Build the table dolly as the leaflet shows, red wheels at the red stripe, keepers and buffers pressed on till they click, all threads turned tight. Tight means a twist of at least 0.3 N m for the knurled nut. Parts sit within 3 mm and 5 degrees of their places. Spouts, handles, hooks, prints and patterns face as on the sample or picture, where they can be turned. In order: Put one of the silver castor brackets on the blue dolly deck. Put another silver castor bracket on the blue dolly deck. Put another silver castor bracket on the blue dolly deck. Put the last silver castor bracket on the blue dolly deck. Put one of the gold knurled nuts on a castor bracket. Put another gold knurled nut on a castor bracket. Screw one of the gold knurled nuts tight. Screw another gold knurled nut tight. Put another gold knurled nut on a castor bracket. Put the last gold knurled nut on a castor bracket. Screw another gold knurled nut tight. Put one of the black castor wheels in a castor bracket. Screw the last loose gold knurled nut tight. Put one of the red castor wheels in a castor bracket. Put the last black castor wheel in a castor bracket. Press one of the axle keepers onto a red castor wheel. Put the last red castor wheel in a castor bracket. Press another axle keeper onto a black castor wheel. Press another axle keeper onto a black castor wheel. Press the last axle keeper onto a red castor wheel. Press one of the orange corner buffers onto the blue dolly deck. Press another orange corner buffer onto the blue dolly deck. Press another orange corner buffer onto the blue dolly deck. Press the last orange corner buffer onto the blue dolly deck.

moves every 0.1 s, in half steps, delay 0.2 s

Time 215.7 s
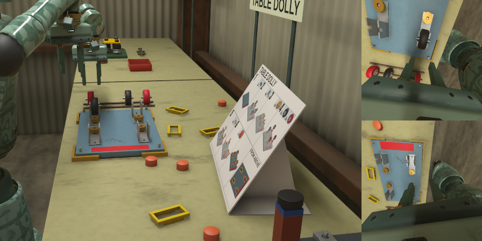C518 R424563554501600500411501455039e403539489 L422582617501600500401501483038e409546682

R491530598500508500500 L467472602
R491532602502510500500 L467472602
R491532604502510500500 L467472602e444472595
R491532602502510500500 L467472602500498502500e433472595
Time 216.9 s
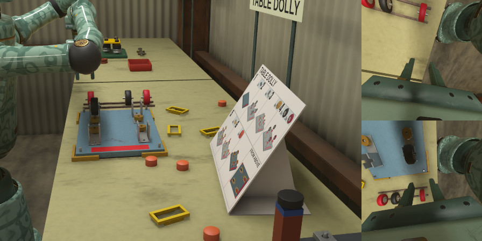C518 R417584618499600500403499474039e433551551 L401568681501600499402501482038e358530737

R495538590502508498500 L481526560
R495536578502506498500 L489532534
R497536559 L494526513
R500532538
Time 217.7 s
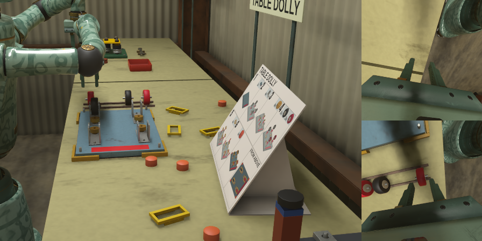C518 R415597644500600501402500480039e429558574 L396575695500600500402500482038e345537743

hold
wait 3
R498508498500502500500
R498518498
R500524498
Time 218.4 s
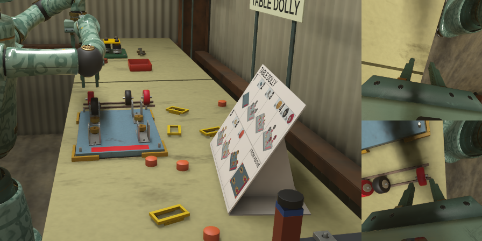C518 R415598644500600501402500481039e429559574 L396574695500600500402500482038e345537743

R500524498
R498522500
R498518500
R500514500
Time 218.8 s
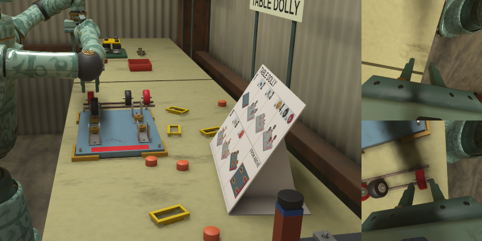C518 R415603644500600501402500481039e429562573 L396574695500600500402500482038e345537743

R500508498
hold
R498500500
hold
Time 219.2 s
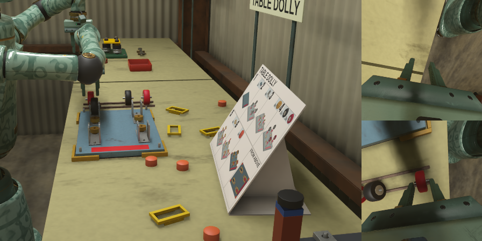C518 R415605644500600501402500481039e429564573 L396574695500600500402500482038e345537743

hold
R500500498500500502461
hold
hold
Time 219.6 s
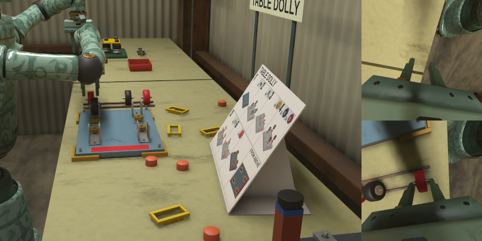C518 R415605644500600501402500481030e429564573 L396574695500600500402500482038e345537743

R498498500
R498494500 L501500496500498500500
R501474496 L520506483500484500500
R506454489 L538512468500468500500
R523444466 L541512462500450500500
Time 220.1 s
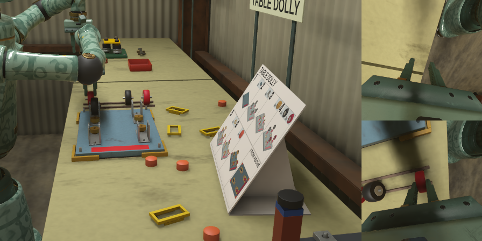C518 R415604644499600501402499481021e429563573 L397575694500600500402500480038e348536742

R540442443 L539510464500434500500
R548446430 L537510466500428500500e541470476
R550452428 L538510468500428498500
R552454426 L538510468500428498500
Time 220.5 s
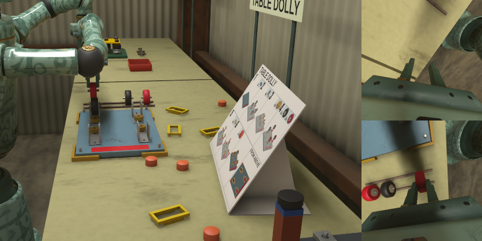C518 R422592635499600501402500481021e432554562 L406578687499600500419499442038e358530737

R553454423498500498500 L536510468500428498500
R553458423 L536510468500428498500
R552460428 L536510468500430500500e536474468
R545466435 L536512468500430500500e535468462
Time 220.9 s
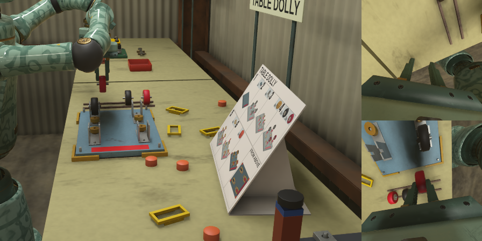C518 R435582617500600501402500481021e433547546 L416580679500600500469500405038e367525731

R538470444 L536510468500428498500
R530476457 L536510468500428498500
R520484471 L536512468500428498500
R510490484500498500500 L536512468500430498500
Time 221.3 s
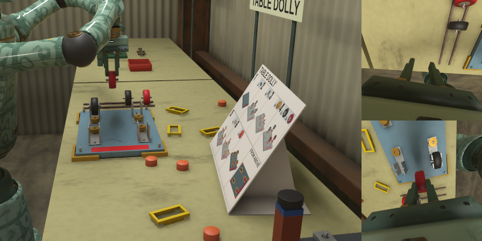C518 R444576605500600500402500481021e431541535 L423583673500600499517500401038e375519723

L536510468500430500500
L534510469500428500500e533492461
L536512468500428498500
L536514468500428498500e533502463
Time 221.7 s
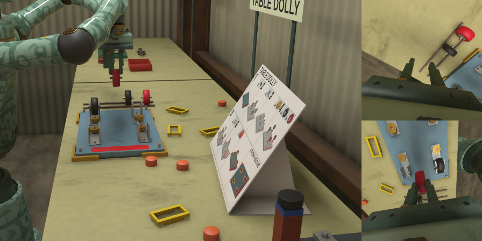C518 R446574602500600500402500480021e431540534 L432586666499600500566500425038e382516714

L536514468500428500500e533508465
L534514469500430500500e533514467
L534516469500430498500e534520469
L537520466500436498500e533522467
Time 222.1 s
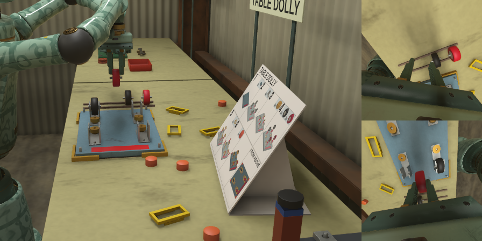C518 R446574602500600500402500480021e431540534 L440589659499600500596500471038e390517705

L537524466500446498500e535522460
L530526473500466500500e530532473
L520524483500488500500
L509514493
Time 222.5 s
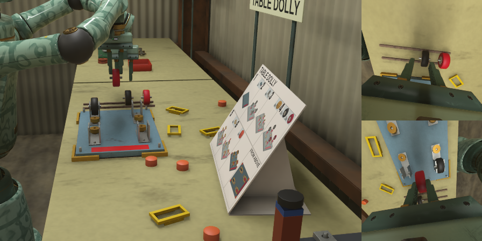C518 R446574602500600500402500480021e431540534 L448594652500600500599500515038e397523698

L501502496500500498500
hold
hold
hold
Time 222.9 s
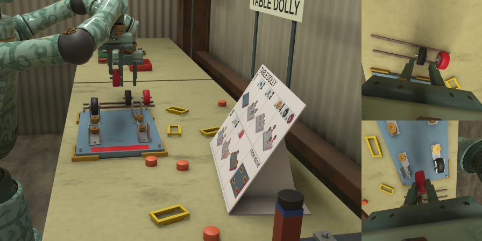C518 R446574602500600500402500480021e431540534 L450597650500600500598500518038e399525697

hold
hold
L496510501
L494520503
L496524503
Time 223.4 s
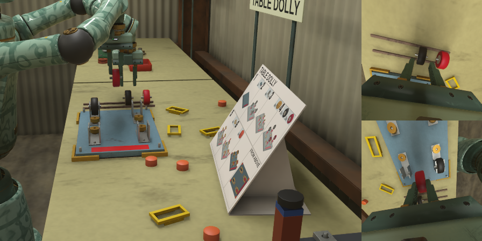C518 R446574602500600500402500480021e431540534 L450598650500600500598500518038e399525697

L498524500
L498522498
L498518500
L500512500
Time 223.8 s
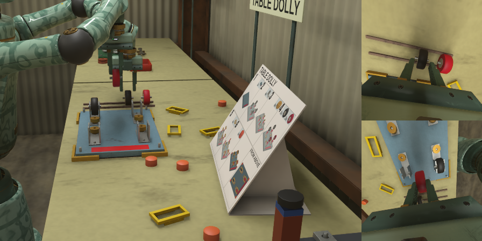C518 R446574602500600500402500480021e431540534 L450604651500600500598500518038e400528698

L500508500
hold
hold
hold
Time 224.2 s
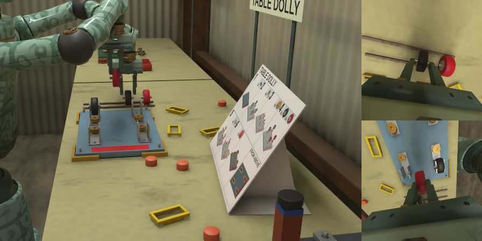C518 R446574602500600500402500480021e431540534 L450605651500600500598500518038e400529698

L498498500500498500462
hold
hold
hold
L498488500
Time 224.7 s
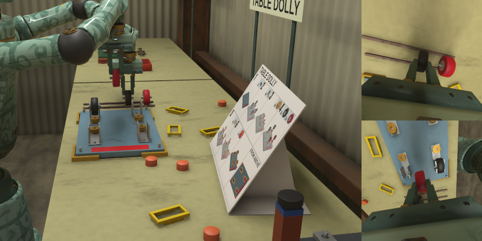C518 R446574602500600500402500480021e431540534 L450605651500600500598500519022e400529698

L498468500
L490444503
L477426508
R498498500 L466420513e463446520
L460422516
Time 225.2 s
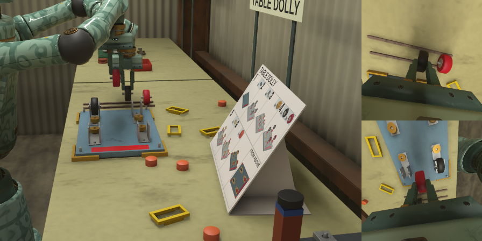C518 R446574602500600500402500480021e431540534 L449597651500600500598500519022e397523700

L460428516500500500500
L464440514
L471452510
L477462508
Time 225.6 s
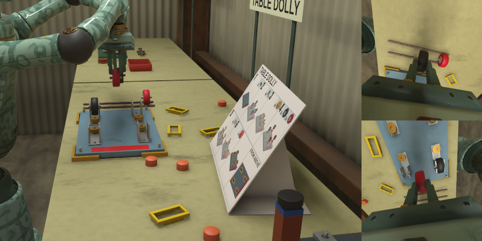C518 R446574602500600500402500480021e431540534 L440581655501600499598499519022e388514705

L485474506
L492488503
hold
hold
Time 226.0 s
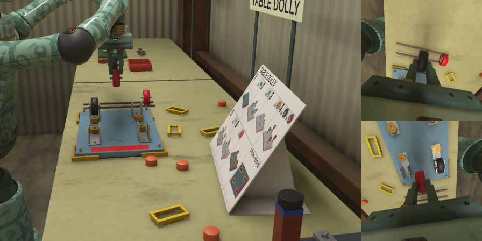C518 R446574602500600500402500480021e431540534 L436574656501600499598500519022e385511706

hold
B501497500
B503488500
B507476500
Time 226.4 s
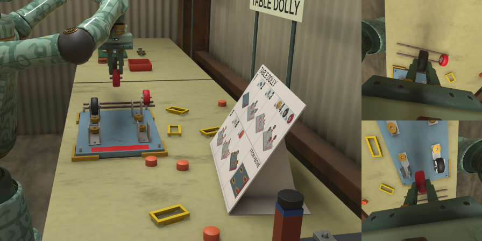C518 R446574602500600500402500480021e431540533 L436574656500600499598500519022e385511706

B511464500
B514454500
B515447500
B516443500
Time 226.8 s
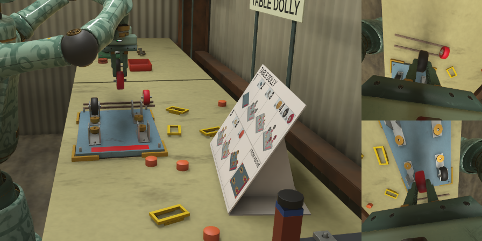C518 R455574585500600500402500480021e438540520 L445574639500600499598500519022e392511692

L498496498 B517441500
B516444500
B515449500
B513456500
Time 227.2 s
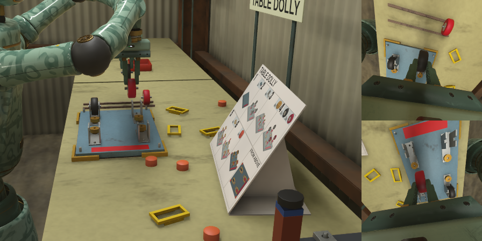C518 R467574562500600500402500480021e450540496 L457574615500600500598500519022e404511668

B510466499
B506478499
B502490500
hold
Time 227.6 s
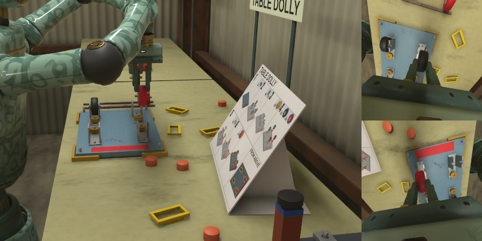C518 R473574549500600501402500480021e457540481 L463574603500600500598500519022e412511654

hold
hold
hold
hold
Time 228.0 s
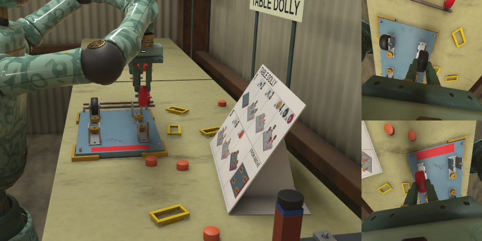C518 R473574549500600500402500480021e457540481 L463574603500600499598500519022e411511653

hold
R498524502 L498524500
R499550504 L498550502
R501552504 L500552502
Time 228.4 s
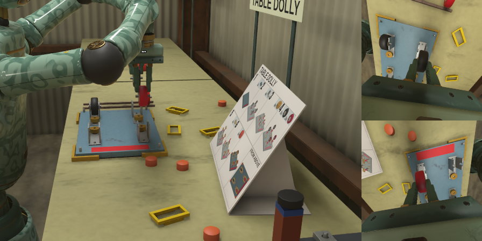C518 R473578550500600500402500480021e457542481 L463578603500600499598500519022e412512654

R498538502 L498538500
R498518500500500498500 L496518499
hold
hold
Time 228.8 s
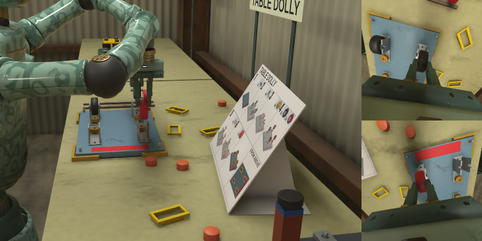C518 R473585550500600500402500480021e458548481 L463585604500600499598500519022e414517655

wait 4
R496508499 L498506500
R496520499 L498516502502502500500
R498524498 L498522502
R500522498 L498522500
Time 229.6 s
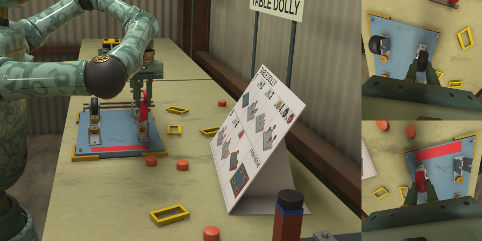C518 R473587550501600500402501480021e458549480 L463587604500600500598500518022e415517655

R498520498 L498520498
R498520500 L498520498
R498520500 L498518500
R498516500 L498516500
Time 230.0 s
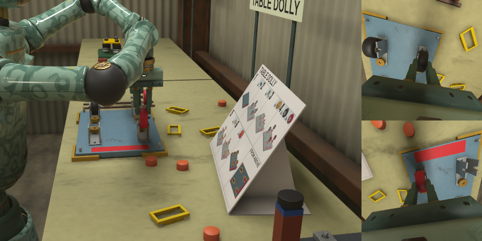C518 R473593550501600500402501480021e458553480 L463593604500600500598500518022e416520656

R498512498 L498512500
R500510498 L498510500
R500508500 L498510500
R500506500 L500506502
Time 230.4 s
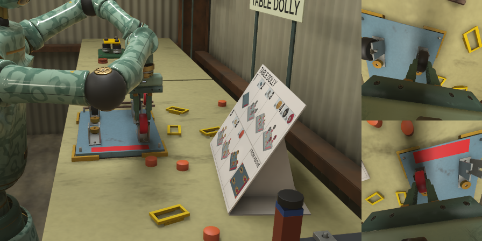C518 R472596550501600500402501480021e458555479 L463596604500600500598500518022e417522656

hold
L498498500
hold
hold
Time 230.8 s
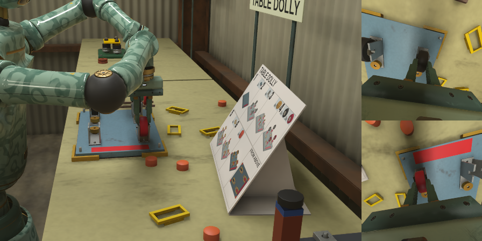C518 R473598550500600500402500480021e458556479 L463597604500600500598500518022e418523656

R498498500502500500536 L498498500500500500516
hold
R498498500500500500500
hold
R500496500 L498496500
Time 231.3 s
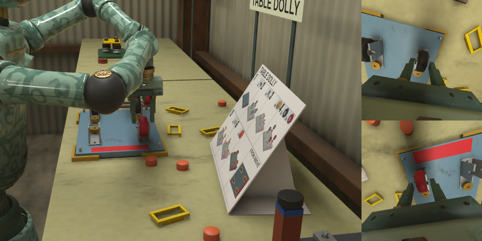C518 R473597550501600501402501480057e458556479 L463597604500600500598500518038e417523656

R500474498 L498476502
R500452490500502500500 L499458508e486476500
R506450459500510500500 L502460538e476482518
R513462425500518500500 L506472570e467498539
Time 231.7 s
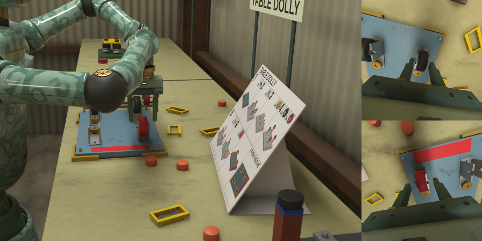C518 R473594550500600501402501480057e458552479 L463594604500600500598500518038e416520656

R519480408500528500500 L509486588e463510550
R519496400498536500500 L508496594
R519508398498540500500 L508502594
R521514396500542500500 L508508596
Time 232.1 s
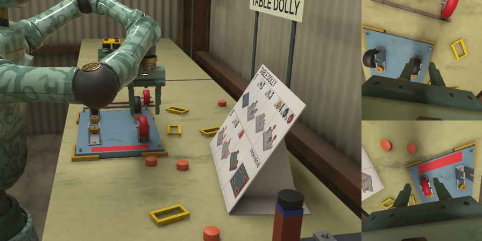C518 R477587530501600501400501501057e453550463 L464589623500600500598500518038e408522666

R521516398500542500500 L508510592
R519518398498540500500 L507514588
R519520400498540500500 L507516576
R521520400500542500500 L505520562
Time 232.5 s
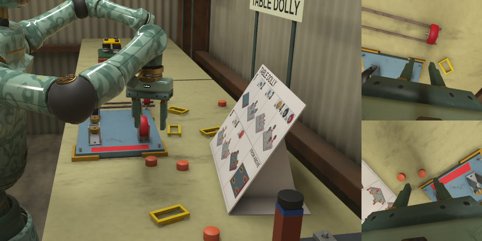C518 R482591507501600501405500532057e443553447 L466592643500600500598500518038e402528675

R521522398500542500500 L502522542e495512509
R521522398498540500500 L502522524
R519522398498540500500 L501512510
R519522400500540500500
